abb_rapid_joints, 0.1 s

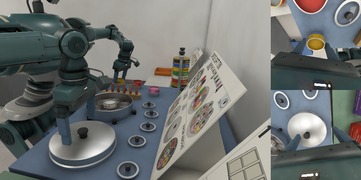R joints 103 73 -99 127 -84 91 -126, 348 -288 112, -1 0 -100, 0 -100 0, 110. L joints 99 82 -112 139 90 -93 36, 236 318 40, -25 9 -96, -35 -94 0, 64. Torso joints 378. Base. Camera 587 -636 365, -24 90 -36, 97 26 0
T_ROB_R: MoveAbsJ [103.2,72.9,-99.0,127.3,-84.4,90.7,-125.9], vmax, fine, tool0;
T_ROB_R: g_MoveTo 110.0;
T_ROB_L: MoveAbsJ [99.2,82.5,-112.4,138.6,89.7,-92.9,35.7], vmax, fine, tool0;
T_ROB_L: g_MoveTo 64.4;
Set_torso [377.7];
Set_base [0.0,0.0,0.0];

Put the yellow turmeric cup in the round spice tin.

T_ROB_L: MoveAbsJ [99.0,82.5,-112.5,138.6,89.5,-92.7,35.7], vmax, fine, tool0;
T_ROB_L: g_MoveTo 28.9;
Set_base [-0.1,-0.1,0.0];
